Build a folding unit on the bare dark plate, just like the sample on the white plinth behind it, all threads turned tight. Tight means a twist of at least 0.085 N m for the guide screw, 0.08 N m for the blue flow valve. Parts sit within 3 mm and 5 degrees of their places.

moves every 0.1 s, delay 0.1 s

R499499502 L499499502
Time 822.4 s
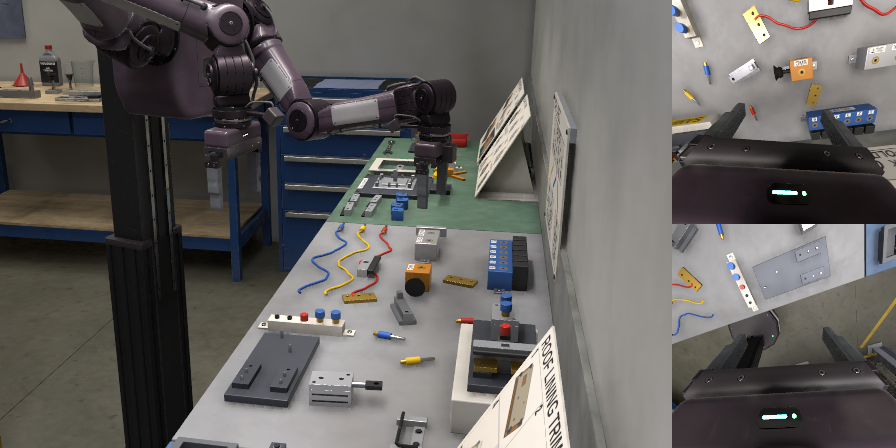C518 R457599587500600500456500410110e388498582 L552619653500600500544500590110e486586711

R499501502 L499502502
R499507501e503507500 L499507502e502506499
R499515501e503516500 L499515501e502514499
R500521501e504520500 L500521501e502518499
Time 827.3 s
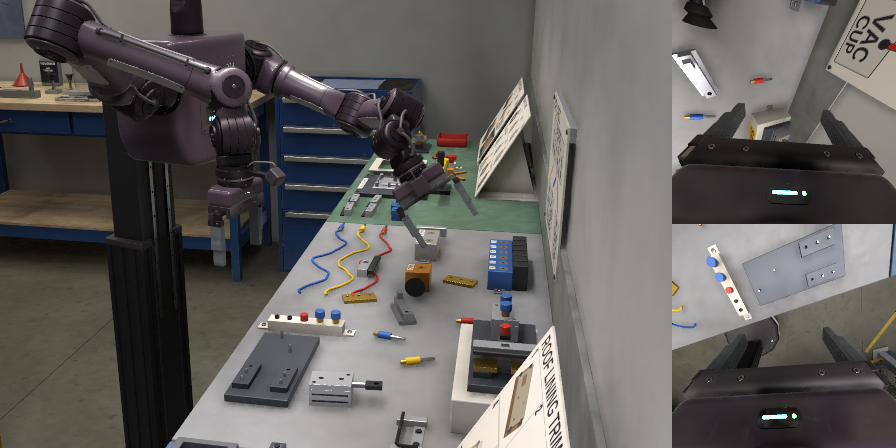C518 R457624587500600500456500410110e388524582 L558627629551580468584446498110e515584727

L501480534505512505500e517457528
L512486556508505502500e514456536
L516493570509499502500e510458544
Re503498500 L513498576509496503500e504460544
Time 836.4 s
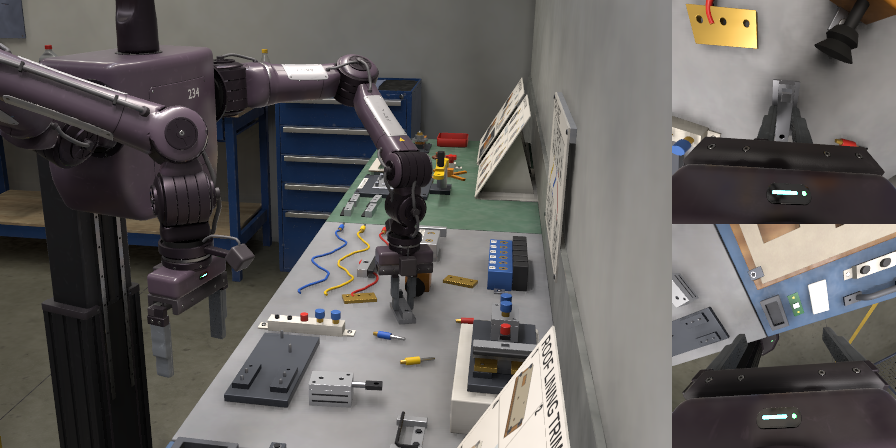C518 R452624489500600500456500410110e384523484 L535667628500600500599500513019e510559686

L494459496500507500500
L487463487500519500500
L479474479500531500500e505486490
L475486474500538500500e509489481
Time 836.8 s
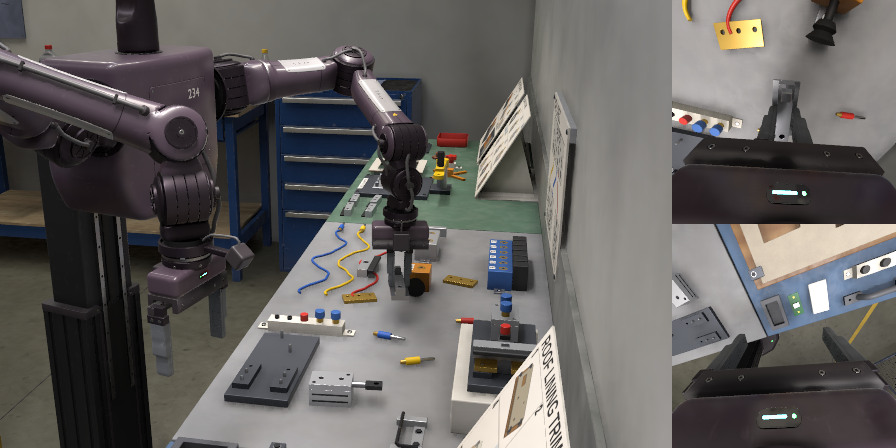C518 R452624490500600500456500410110e384523484 L530653623500600500599500485019e509553687

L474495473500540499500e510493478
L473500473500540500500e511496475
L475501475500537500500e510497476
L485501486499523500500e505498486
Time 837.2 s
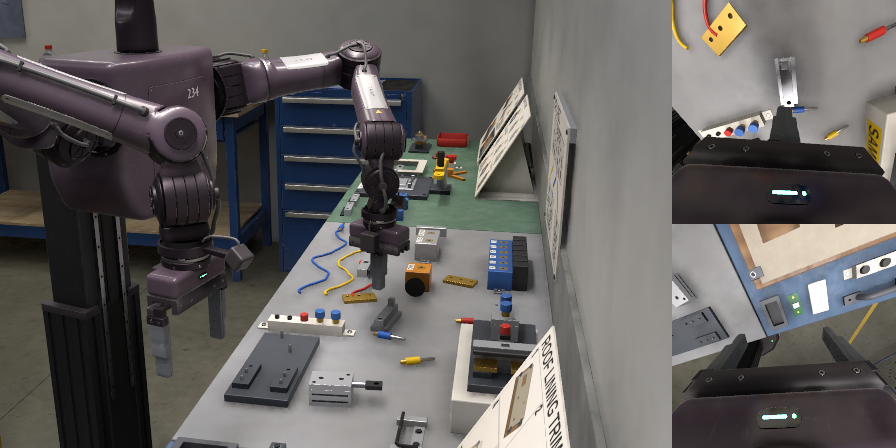C518 R452624489500600500456500410110e384523484 L519652611500600500573500432000e513550677

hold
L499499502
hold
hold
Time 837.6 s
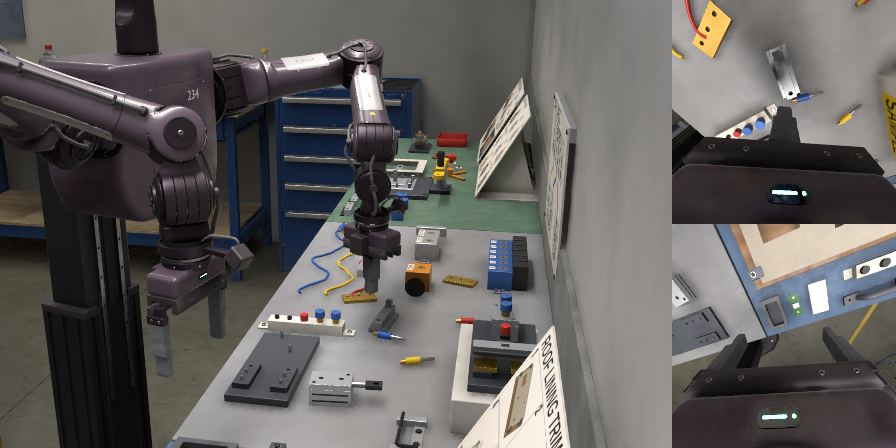C518 R452624489500600500456500410110e384524484 L518652610500600499569500427000e513550677

hold
L501502503500496500533
L504505506501492500500
L508509511501485500500
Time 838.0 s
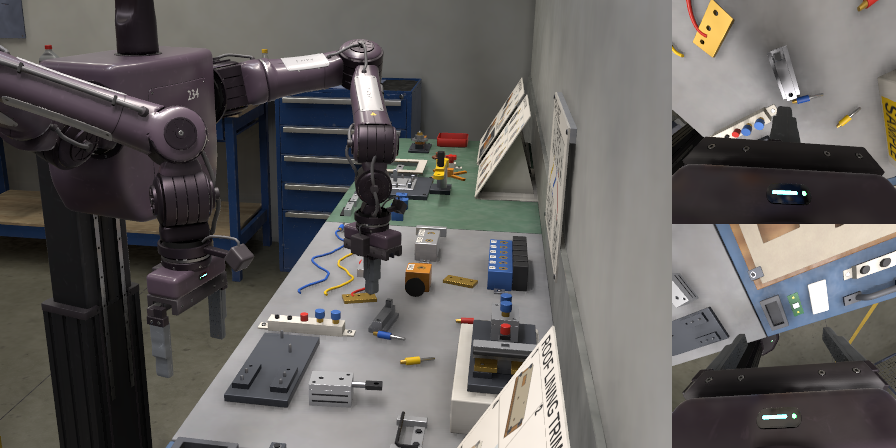C518 R452624489500600500456500410110e384524484 L518653611500600500572500430000e513551677

L510512514500479500500
L511512515500478500500
L510510513500481500500
L506507509500487500500
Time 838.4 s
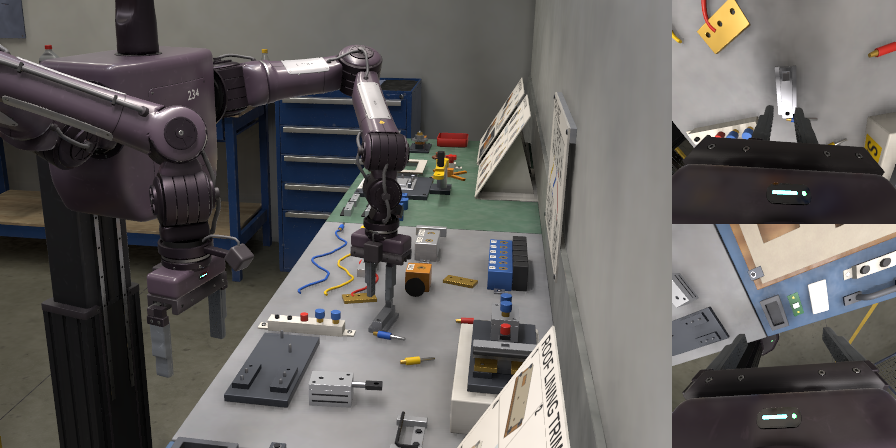C518 R452624489500600500456500410110e384524484 L524659616500600500590501457033e512555681

L503504506500492499500
L501502503500496499500
hold
hold
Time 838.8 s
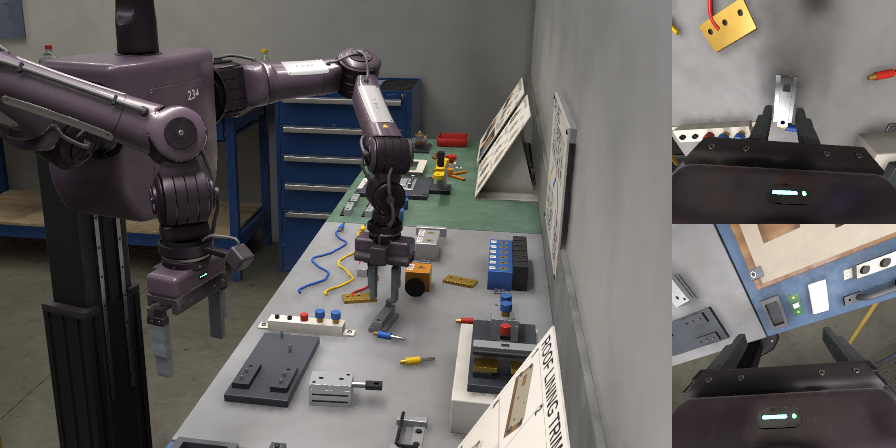C518 R452624489500600500456500410110e384524484 L525660618500600500593500464033e512556682

L500502501
L500506501500499500500
L500512501
L500515501500498500500
L500516501e503505493
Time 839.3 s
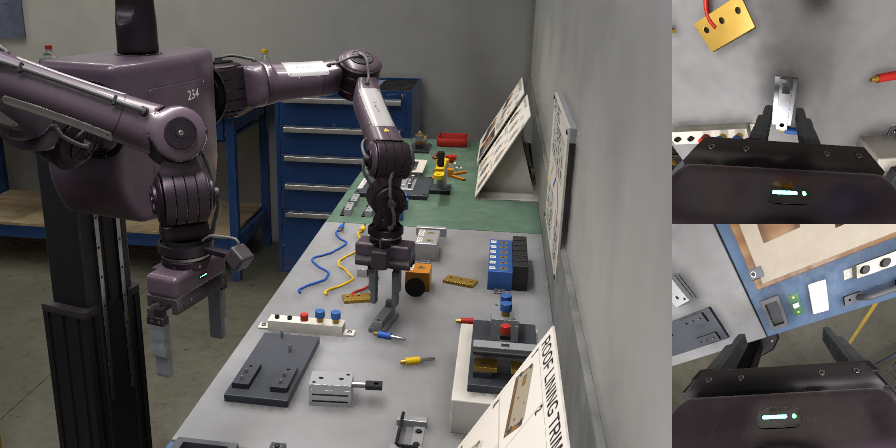C518 R452624489500600500456500410110e384524484 L525663618500600500594500465033e512557681

L500514500499500500500e503504493
L499510500
L499506501
L499502501
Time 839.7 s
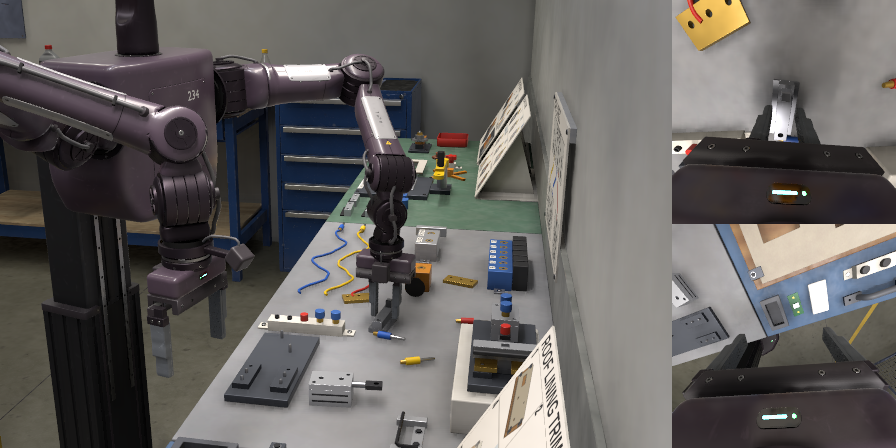C518 R452624489500600500456500410110e384524484 L525670618500600500594500466033e513559679

hold
hold
L500499501500500500467
hold
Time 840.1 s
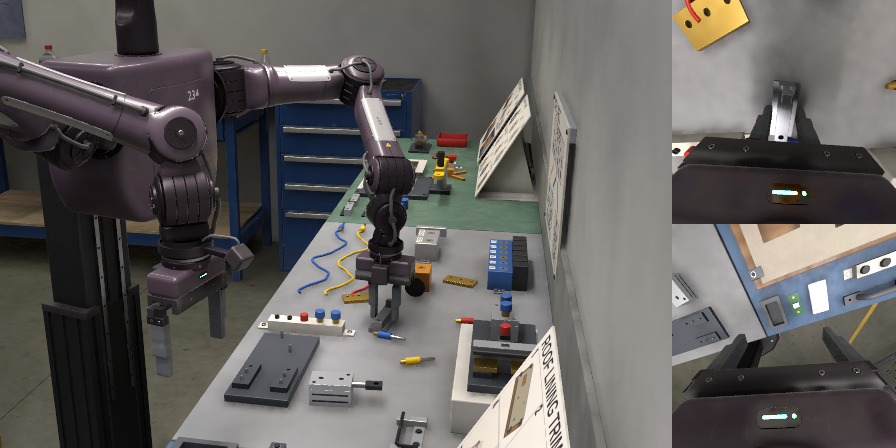C518 R452624489500600500456500410110e384524484 L525670618500600500594500466033e513559679

hold
hold
hold
hold
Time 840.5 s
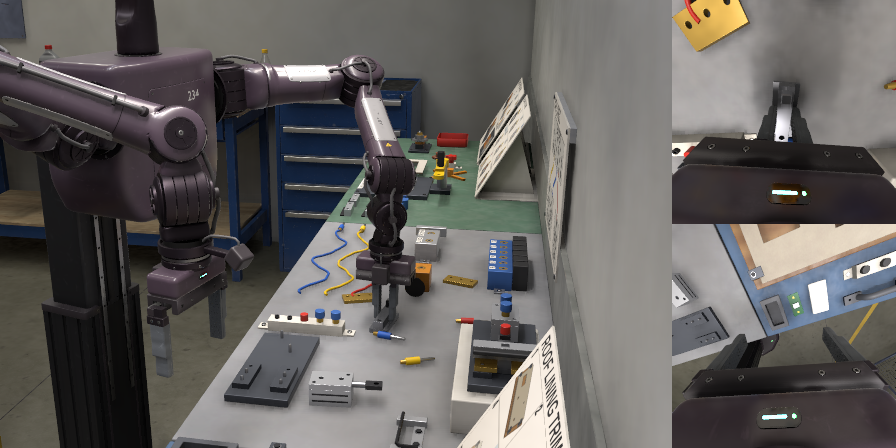C518 R452624489500600500456500410110e384524484 L525670618500600500594500466019e513559679

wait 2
L499494500
L499486500
L498472499500502500500
L495461497500506500500
L488462489500517499500
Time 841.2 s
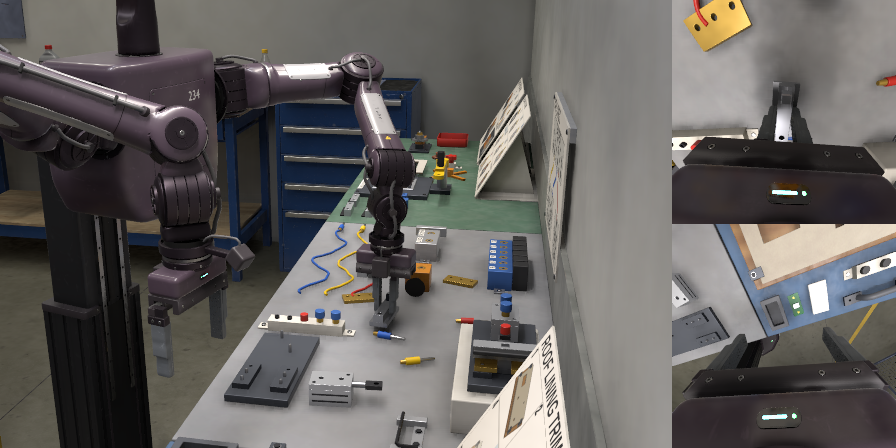C518 R452624489500600500456500410110e384524484 L525662618500600500593500464019e512555682

L481472481500528500500e505484485
L477485476500535500500e508488476
L476494475500538500500e508493474
L475498475500539500500e508496472
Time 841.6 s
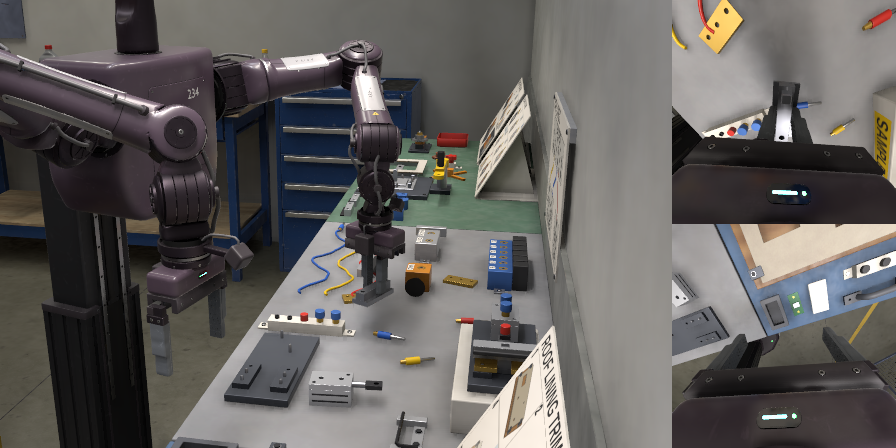C518 R452624489500600500456500410110e384524484 L517653609500600500569500427019e514550674

L475498475500538500500e508495470
L475498475499538500500e506495467
L475498476499538500500e504495467
L475498476500538500500e504495468
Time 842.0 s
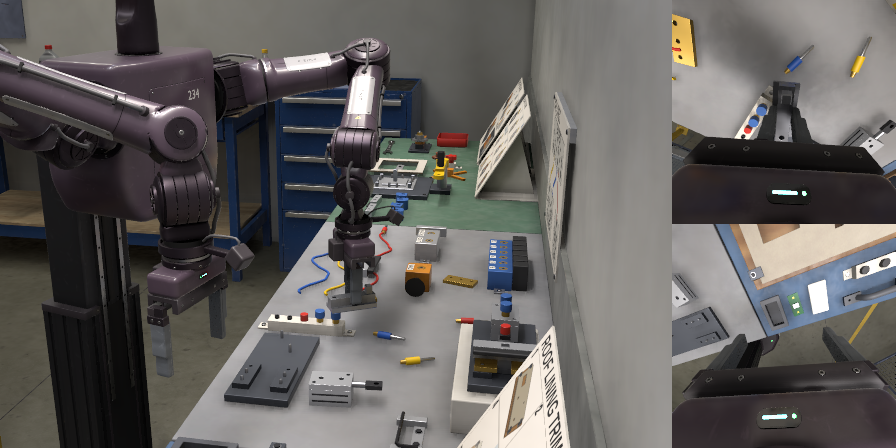C518 R452624489500600500456500410110e384524484 L506653598500600500516500401019e517548660

L475498475500538500500e502496464
L475498475499538500500e500496466
L476498476499538500500e498495467
L476497476500538500500e496493465
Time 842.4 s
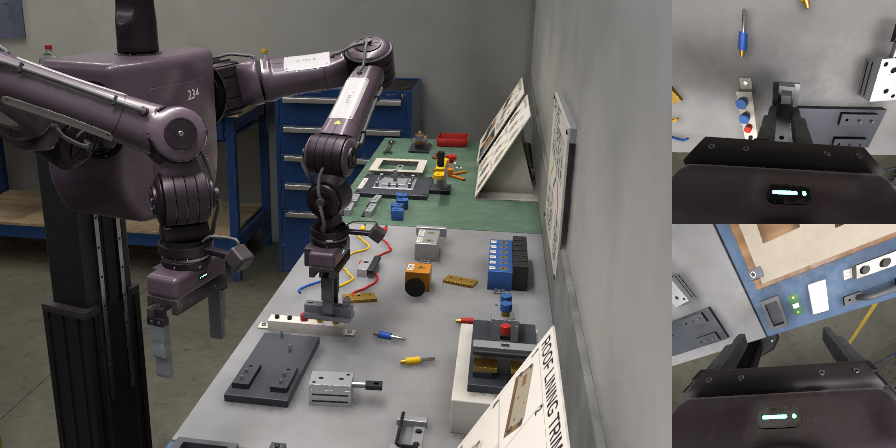C518 R452624489500600500456500410110e384524484 L495653586500600500459500409019e517546645

L476498476500538500500e494495464
L475498476499538500500e491495464
L475498476499538500500
L476498476500538500500
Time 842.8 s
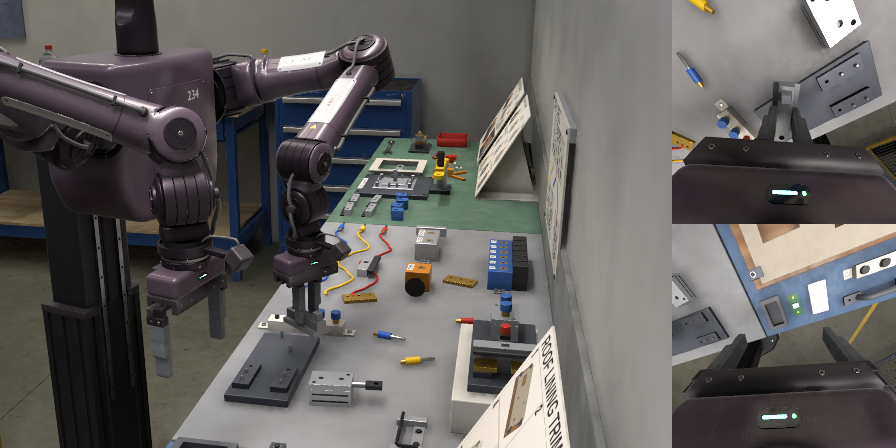C518 R452624489500600500456500410110e384524484 L485653575500600500415500447019e513544629

L476498476500538500500
L477500477499536500500
L479505480499533500500
L485513486500524500500
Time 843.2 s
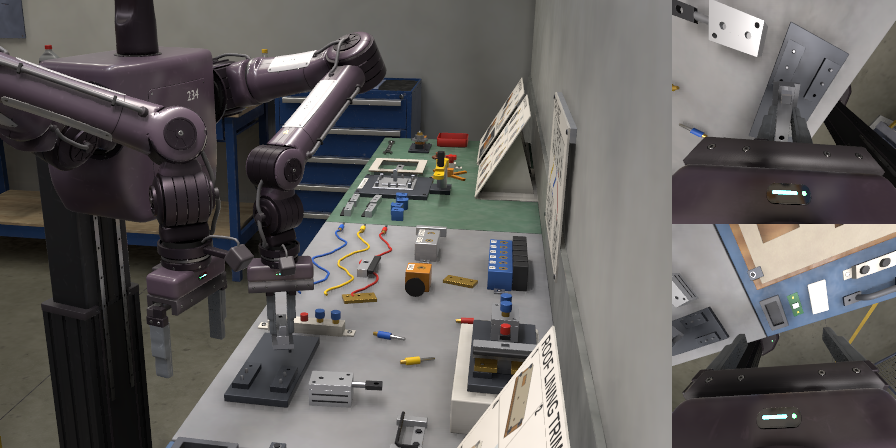C518 R452624489500600500456500410110e384524484 L474653564500600500400500501019e507543615

L491519492500514500500
L495516497499507500500
L498510501
L500503501
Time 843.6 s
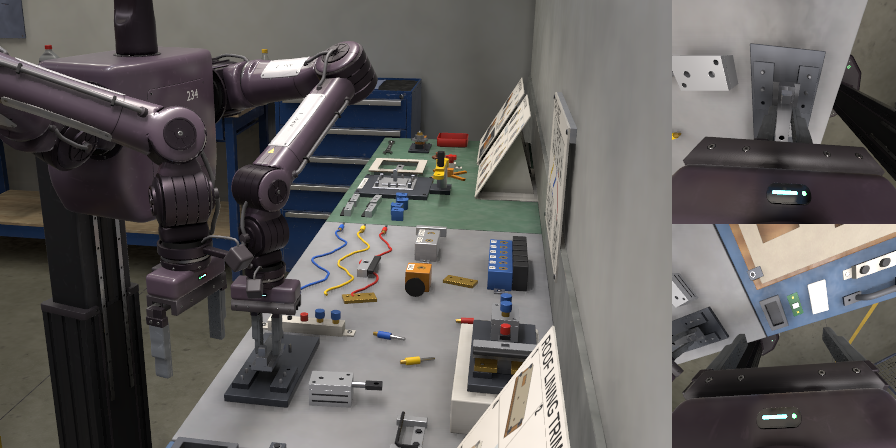C518 R452624489500600500456500410110e384524484 L471661561500600500402500521019e505546610

hold
hold
hold
hold
hold
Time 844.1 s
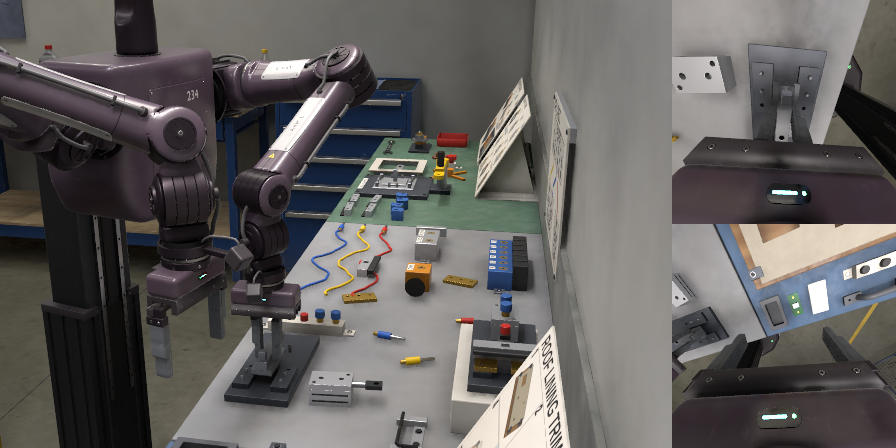C518 R452624489500600500456500410110e384524484 L471662561500600499402500521019e505547610

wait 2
L500499500
L501499499
L500500500
L499501501
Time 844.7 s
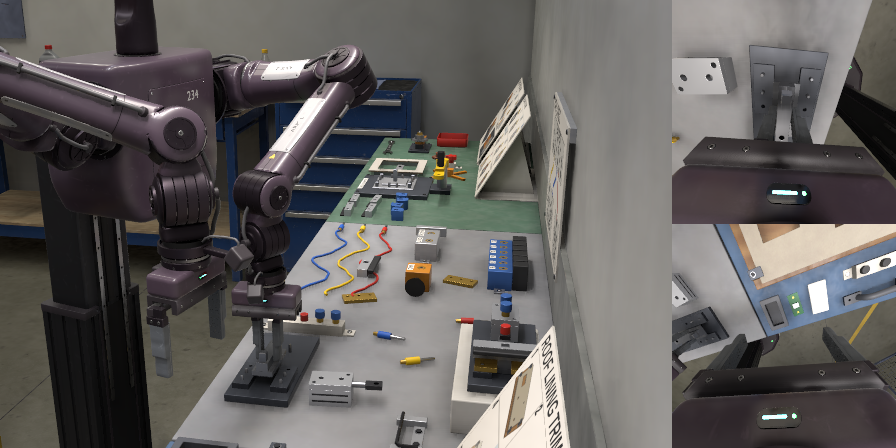C518 R452624489500600500456500410110e384524484 L471662560500600499402500521019e505548609

L499503501501500500500
L500505501
L500505502
L499504502e499502498
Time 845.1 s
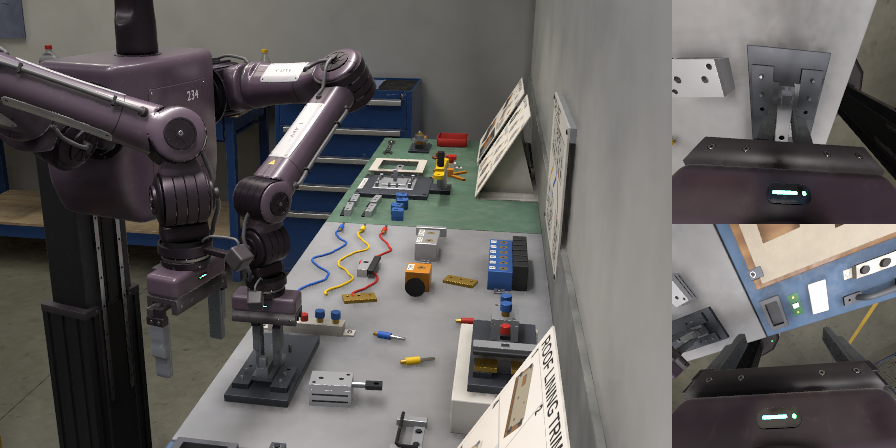C518 R452624489500600500456500410110e384524484 L471665560500600501402500521019e504550608

L499502501e499500498
L500500501e500500500
Le500500500
hold
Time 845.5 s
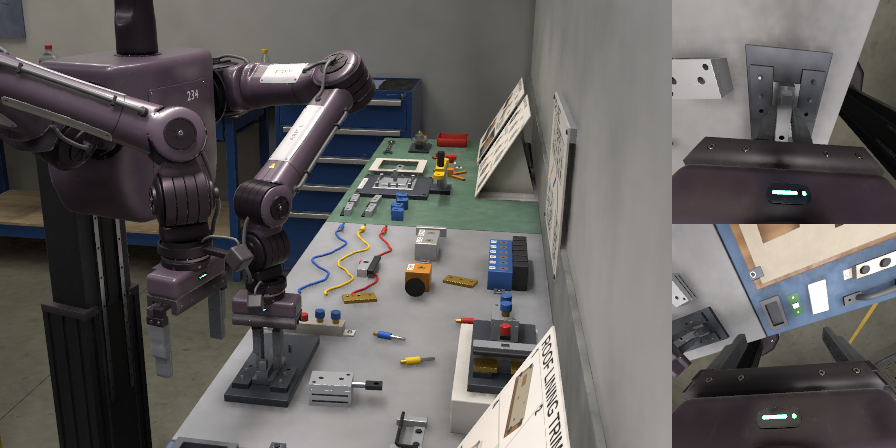C518 R452624489500600500456500410110e384524484 L471666560500600500402500521019e504550608

hold
hold
L499501501500500500510
L499501501500500500508
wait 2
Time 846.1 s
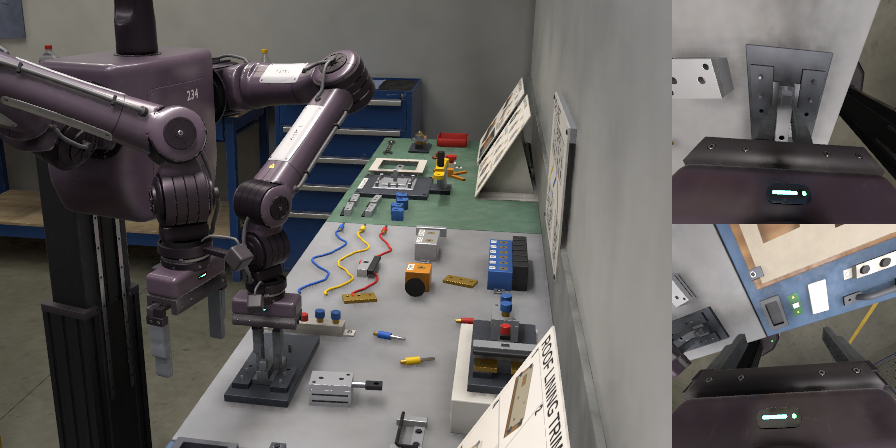C518 R452624489500600500456500410110e384524484 L471666560500600500402500521021e504550608

hold
hold
hold
hold
hold
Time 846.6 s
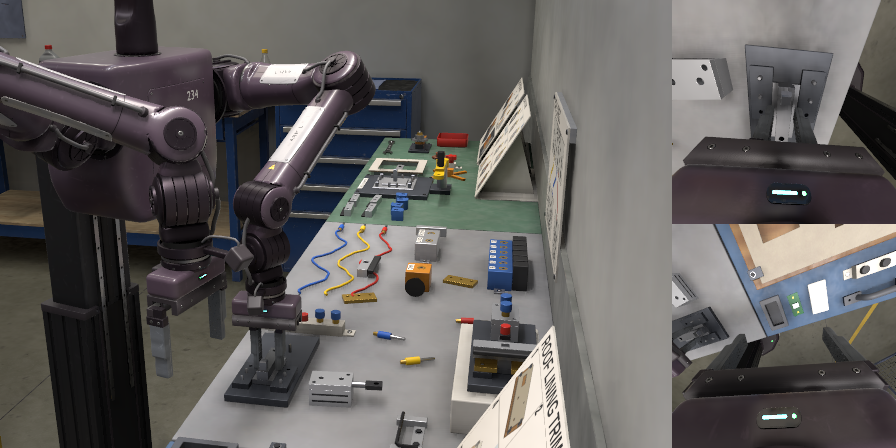C518 R452624489500600500456500410110e384524484 L471666560500600500402500521027e504550608

hold
L500499502
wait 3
L500493502
L501485503499499500540
L506475509499495500540
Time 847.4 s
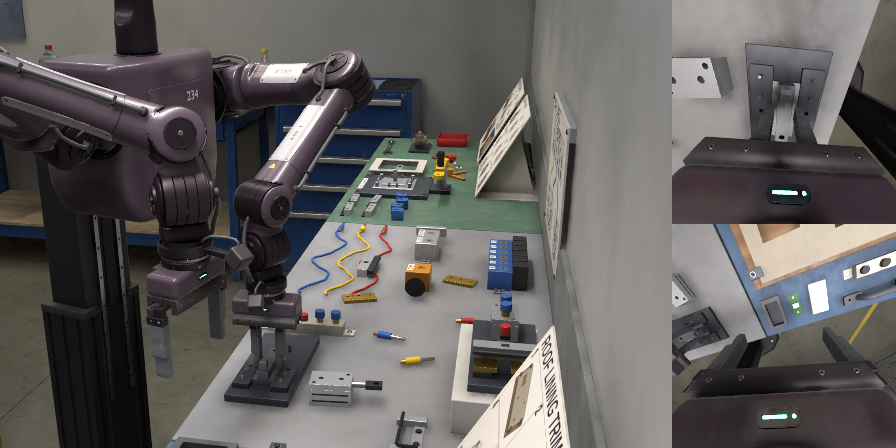C518 R452624489500600500456500410110e384524484 L471664560500600500402500520027e505548609

L513470516500489500540
L524478528500481500540
L531489537500475500540
L535497541500472500526e517496547
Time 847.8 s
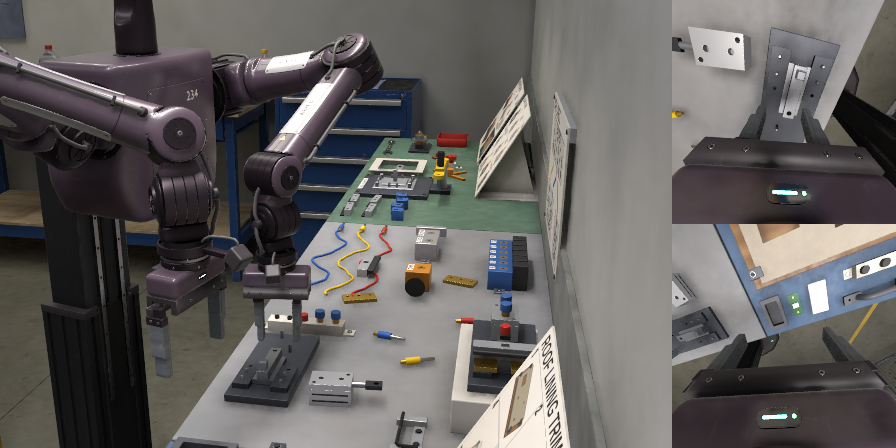C518 R452624489500600500456500410110e384524484 L477655567500600500400500504057e509543619

L535500541500471500500e513497547
L534500541501471500500
L534499541501471500500
L534499540500472500500
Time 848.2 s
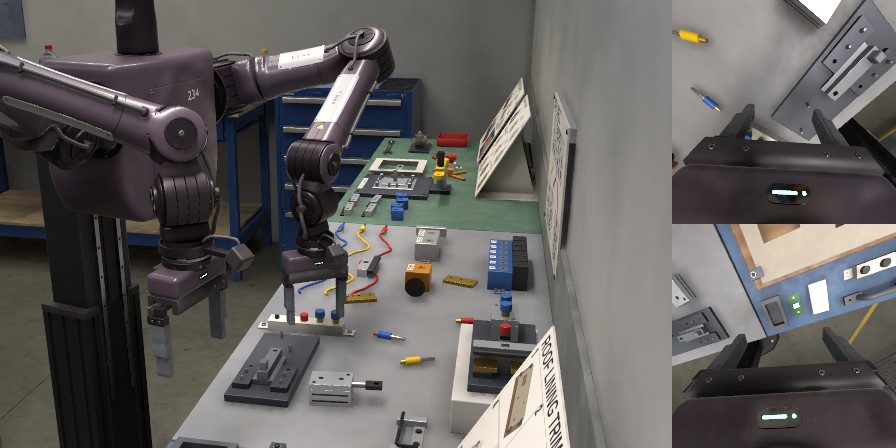C518 R452624489500600500456500410110e384524484 L495654587500600500410500456083e516542646

L535500541500472500500e501512555
L535500541500471500500e497519555
L535500541500471500500e493517551
L535500541500472500500e489512545
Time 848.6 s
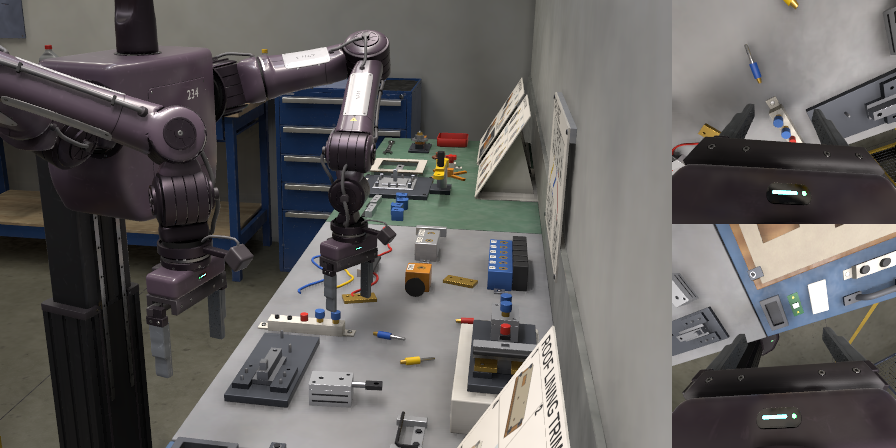C518 R452624489500600500456500410110e384524484 L509654602500600500434500425083e516546665

L535500541501472500500e488506536
L534500540501471500500e487510533
L535498539500471499500e486512531
L534500541500472499500
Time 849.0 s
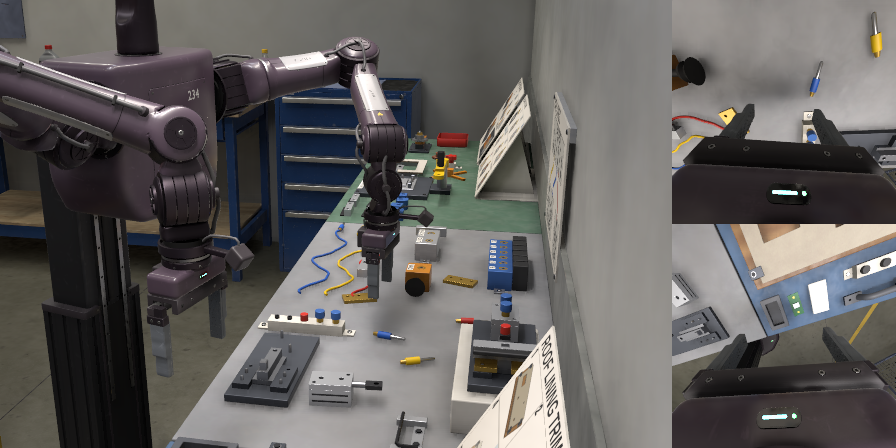C518 R452624489500600500456500410110e384524484 L527654622499600500478500403083e509552688

L534500540500472500500
L534499540501472500500
L535499540501471500500
L535499539500471499500
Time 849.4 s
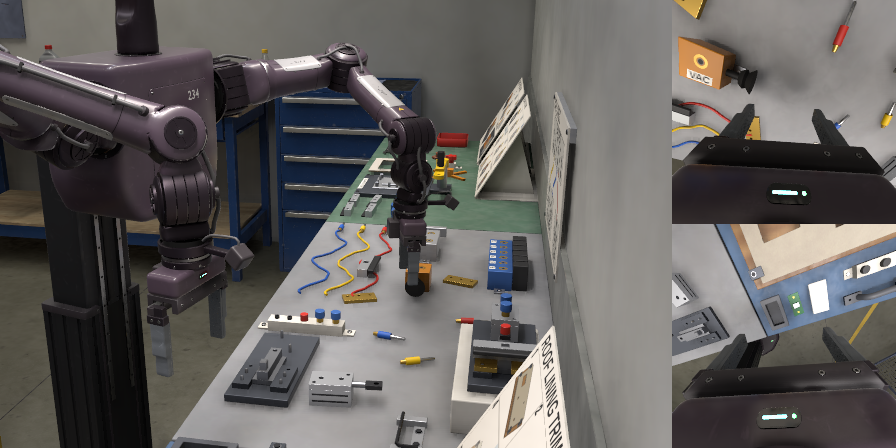C518 R452624490500600500456500410110e384524484 L540654637499600500515500401083e505554694

L534500539500472499500
L534500540501472500500e502500498
L534499540500472500500e504499495
L534499538500472499500
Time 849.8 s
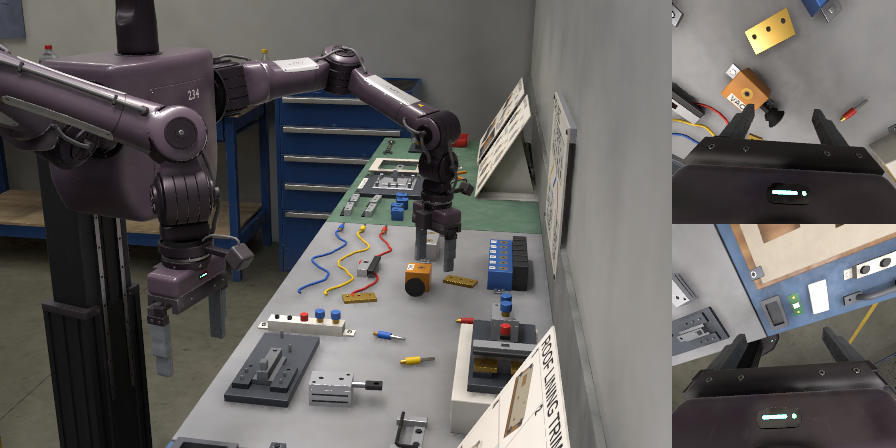C518 R452624490500600500456500410110e384523484 L558654657499600500561500420083e503555696

L531501536501474500500
L524508528501480500500
L515515519500486499500
L507515509500493499500
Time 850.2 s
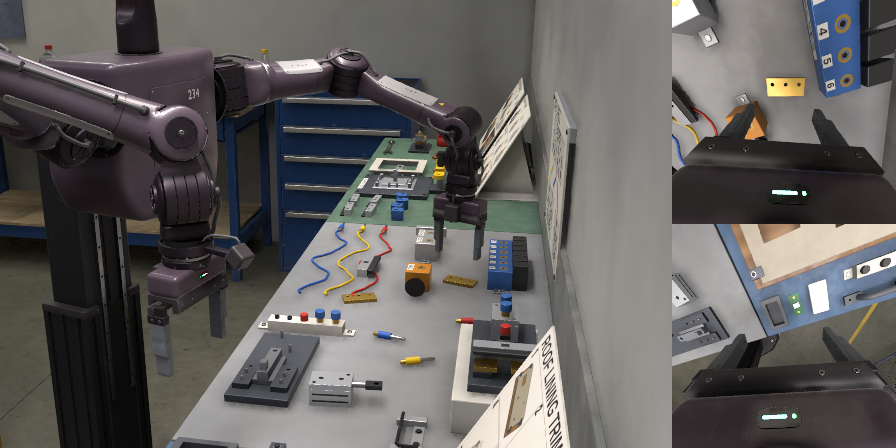C518 R452624490500600500456500410110e384524484 L570656670499600500583501444083e506557693

L501510503
L499505500
hold
hold
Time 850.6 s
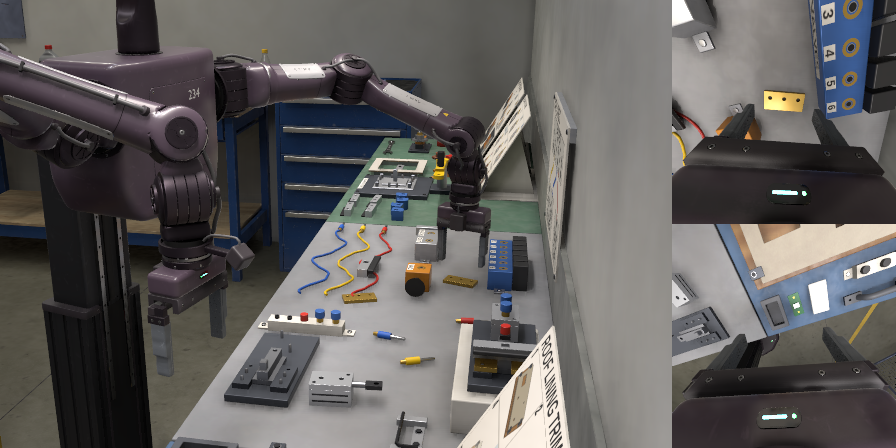C518 R452624490500600500456500410110e384524484 L572661672500600500586500450083e507560691

hold
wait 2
L498498499
hold
hold
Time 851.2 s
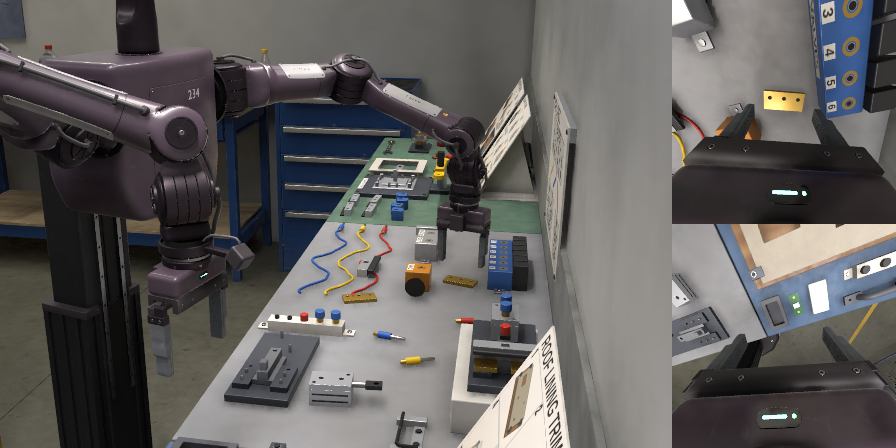C518 R452624490500600500456500410110e384524484 L572661672500600500586500449083e507560691

hold
L498503499
L498508499
L498513499
L498517499
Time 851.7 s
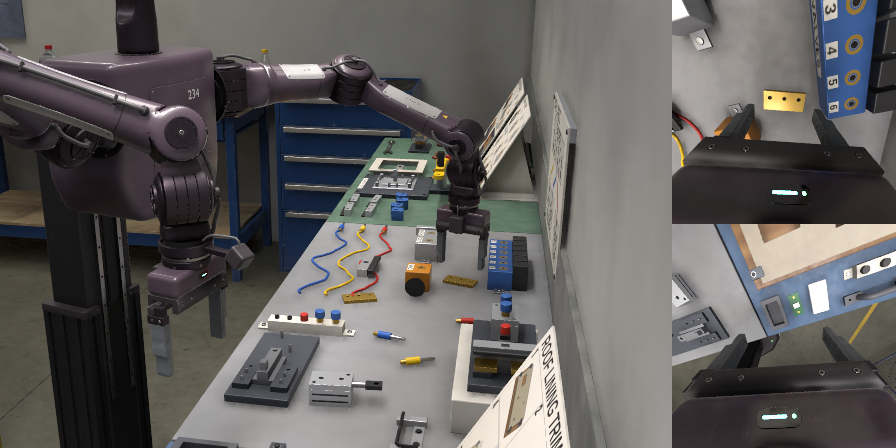C518 R452624490500600500456500410110e384524484 L572664672500600500586500450083e508561690

L498519500
L499517500
L499511500
L498506500
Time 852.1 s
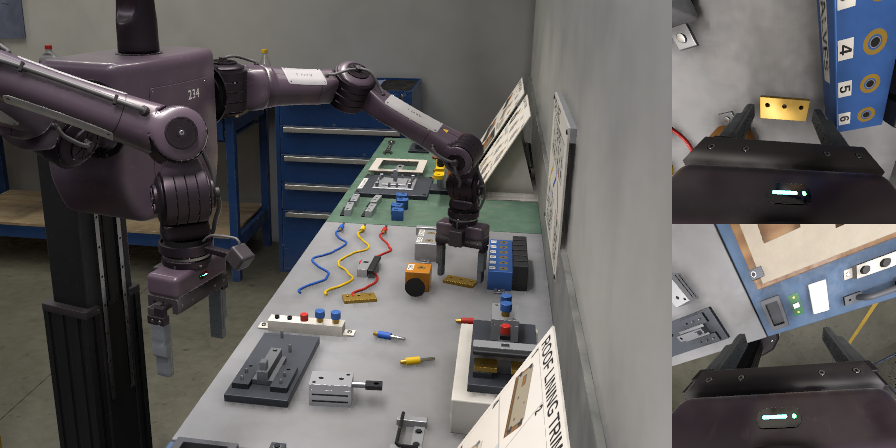C518 R452624489500600500456500410110e384524484 L572672672500600500586500449083e509565688

hold
L499500500
L499499500500499500460
L498499500500499500460
